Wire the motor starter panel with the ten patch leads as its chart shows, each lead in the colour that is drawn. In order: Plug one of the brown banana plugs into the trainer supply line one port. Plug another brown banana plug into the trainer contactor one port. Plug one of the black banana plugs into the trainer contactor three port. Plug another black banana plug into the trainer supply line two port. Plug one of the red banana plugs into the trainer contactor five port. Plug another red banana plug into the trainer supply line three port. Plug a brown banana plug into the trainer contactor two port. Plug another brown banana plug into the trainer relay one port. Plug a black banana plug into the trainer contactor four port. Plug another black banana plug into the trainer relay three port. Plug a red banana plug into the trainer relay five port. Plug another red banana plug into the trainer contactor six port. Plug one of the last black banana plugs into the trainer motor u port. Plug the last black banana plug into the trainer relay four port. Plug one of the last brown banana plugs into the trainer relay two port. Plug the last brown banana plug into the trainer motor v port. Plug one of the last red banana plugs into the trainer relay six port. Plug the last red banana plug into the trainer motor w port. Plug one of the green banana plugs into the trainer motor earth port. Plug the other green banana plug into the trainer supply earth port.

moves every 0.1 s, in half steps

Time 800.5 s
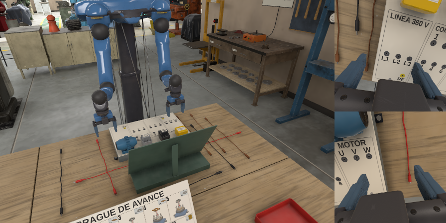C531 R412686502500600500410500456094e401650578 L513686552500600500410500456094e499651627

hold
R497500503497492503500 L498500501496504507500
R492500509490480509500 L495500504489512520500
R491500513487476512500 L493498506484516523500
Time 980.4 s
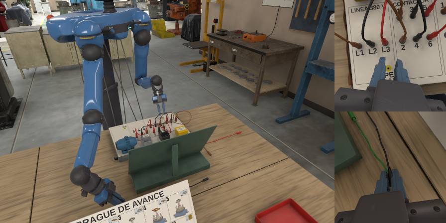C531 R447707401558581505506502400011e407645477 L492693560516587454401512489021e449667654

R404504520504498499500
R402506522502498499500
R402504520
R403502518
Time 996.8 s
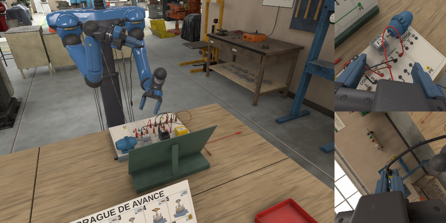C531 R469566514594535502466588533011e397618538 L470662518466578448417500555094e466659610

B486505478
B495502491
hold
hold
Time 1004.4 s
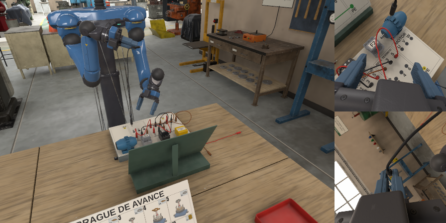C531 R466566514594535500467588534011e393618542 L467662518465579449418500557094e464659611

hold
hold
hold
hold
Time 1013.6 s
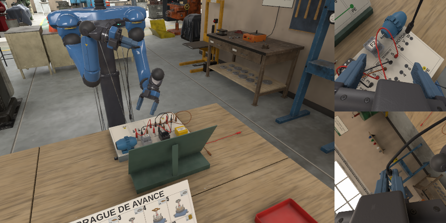C531 R466566514594535500467588534011e393618542 L467662518465578449418500557094e464659611

hold
hold
hold
hold
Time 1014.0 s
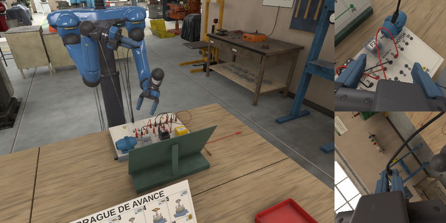C531 R466566514594535500467588534011e393618542 L467662518465578449418500557094e464659611

hold
hold
hold
hold
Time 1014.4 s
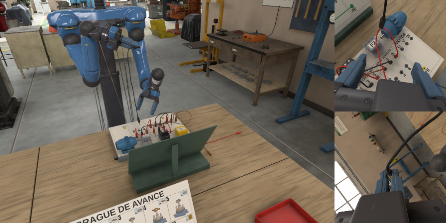C531 R466566514594535500467588534011e393618542 L467662518465578449418500557094e464659611

hold
hold
hold
hold
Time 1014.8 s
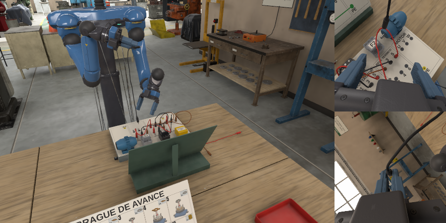C531 R466566514594535500467588534011e393618542 L467662518465579449418500557094e464659611

hold
hold
hold
hold
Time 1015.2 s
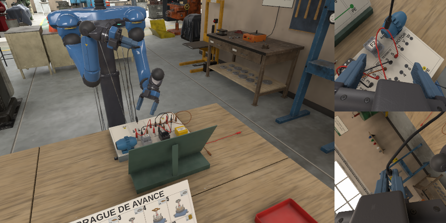C531 R466566514594535500467588534011e393618542 L467662518465578449418500557094e464659611

hold
hold
hold
hold
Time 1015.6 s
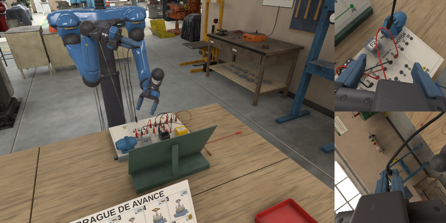C531 R466566514594535500467588534011e393618542 L467662518465578449418500557094e464659611

hold
hold
hold
hold
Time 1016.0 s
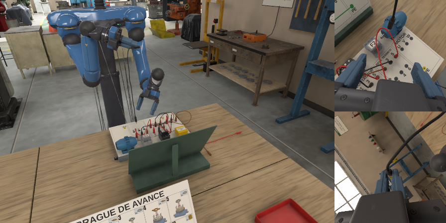C531 R466566514594535500467588534011e393618542 L467662518465578449418500557094e464659611

hold
hold
hold
hold
hold
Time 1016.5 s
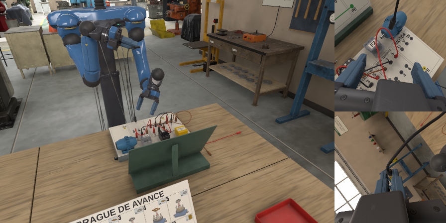C531 R466566514594535500467588534011e393618542 L467662518465578449418500557094e464659611

hold
hold
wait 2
L491498484498500499460
L481498464494500495460
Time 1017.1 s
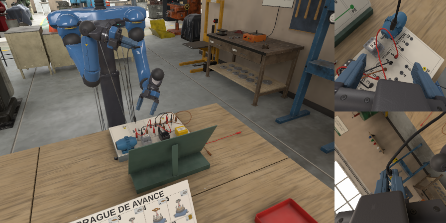C531 R466566514594535500467588534011e393618542 L466662517465578449418501557094e463659610

L472496446494500493460
L462498434494500493500
L463498436494500495465
L466498447495500497500
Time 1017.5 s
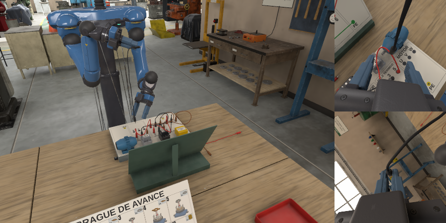C531 R466566514594535500467588534011e393618542 L459662503468578446418507558056e460655603

L475496464
L483498478
L491498490
hold
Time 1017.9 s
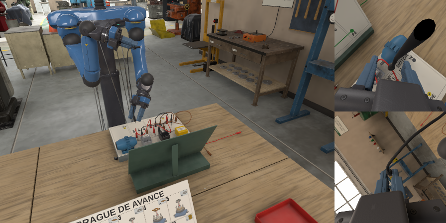C531 R466566514594535500467588534011e393618542 L455662498468577445419508557050e459653600

hold
L500500500
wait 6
L500498500
hold
hold
hold
L500498506502500499460
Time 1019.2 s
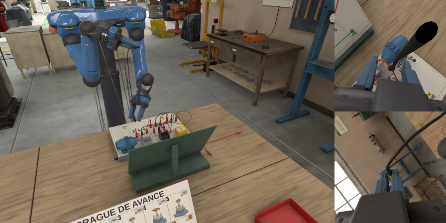C531 R466566514594535500467588534011e393618542 L455661498468577445418508557050e459653600

L501496510504500501460
L500498508504500501460
hold
L500498500500500500464
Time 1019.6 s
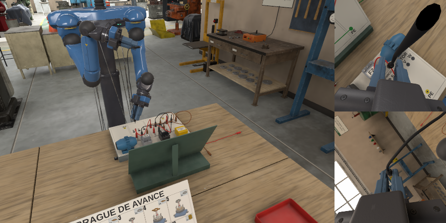C531 R466566514594535500467588534011e393618542 L455661499468578446418506557014e459653599

hold
hold
R499504498496500501500
R494532485483496507500
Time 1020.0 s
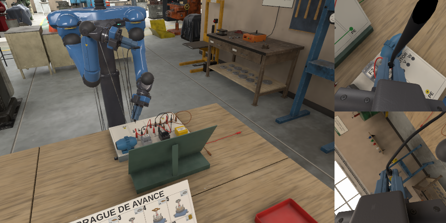C531 R466568513593536499466589531011e393618542 L455661499468578446418506557011e459653599

R490566472468492513500
R484592461459486518500
R481606456452482522500
R479610456453478524500
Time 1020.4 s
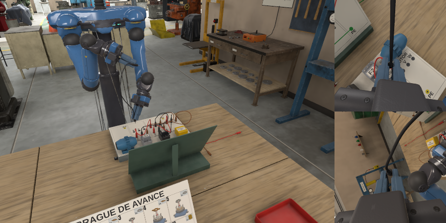C531 R462589504587549496451587496011e389626544 L455661499468578446418506557010e459653599

R476614459454476528500
R473614464456472527500
R472616469460466528500
R471618473465462529500
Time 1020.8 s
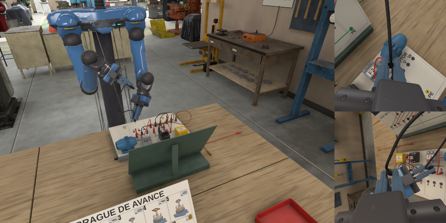C531 R456615496576565498440568458011e384633547 L455661499468578446418506557010e459653599

R472618477469458530500 L501500502502498499500
R472620481475452528500 L503504510511488503500
R471618486483448526500 L507508517523474506500
R474614495491448526500 L512510526531462508500
